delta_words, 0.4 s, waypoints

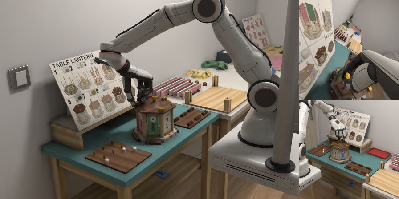R -73 557 1458, 4 100 3, 69 -5 72, 22, tips 21 45 177, 34 88 178, 9 88 178, -14 57 94, -31 56 85. Base. Camera 720, -1 35 94, 100 3 0

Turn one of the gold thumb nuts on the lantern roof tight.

R near 1 cw 1 close 19t501507499i500494499m500495499r500500499l501500499 B500500500
